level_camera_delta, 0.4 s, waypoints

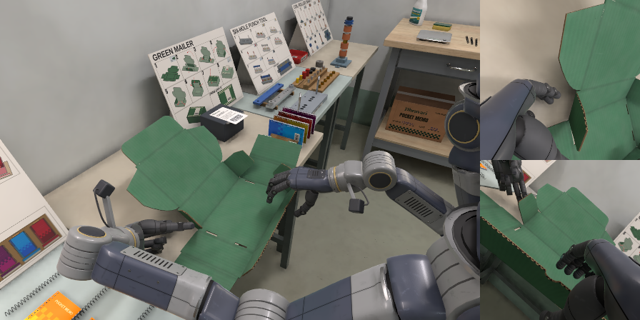R 114 556 576, -40 91 12, -87 -42 26, 62, tips 15 8 125, 21 85 125, 4 85 125, -12 86 121, -27 88 109. L -139 539 489, 82 33 47, 56 -62 -55, 96, tips 15 12 123, 24 -106 124, 6 -106 125, -10 -40 66, -21 -39 60. Base. Camera 1402, 0 59 81, 100 0 0

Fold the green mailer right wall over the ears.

R502463499500489489500t500500500i500500500m500500500r500500500l500500500 L500500500t500500501i500501500m500500499r500500500l500500500 B500500500
